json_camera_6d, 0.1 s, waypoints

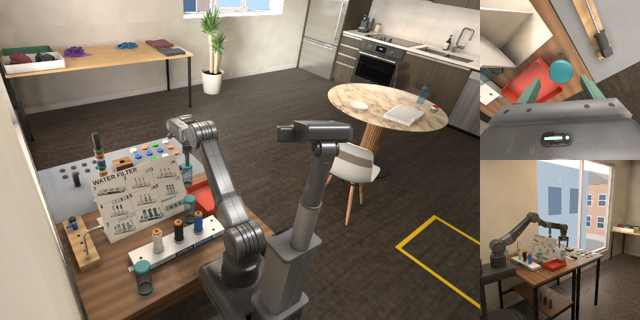R -286 -3 1670, -7 83 56, -13 -56 82, 80. Base. Camera 1141, 8 -83 -56
{"arm": {"position": [-0.286, -0.003, 1.670], "rotation": [-0.988, 0.014, -0.152, -0.133, -0.560, 0.818], "gripper": 0.080}, "base": [0.000, 0.000, 0.000]}

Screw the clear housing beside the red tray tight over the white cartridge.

{"arm": {"position": [-0.287, 0.003, 1.674], "rotation": [-0.988, 0.010, -0.154, -0.132, -0.564, 0.815], "gripper": 0.083}, "base": [0.000, 0.000, -0.001]}
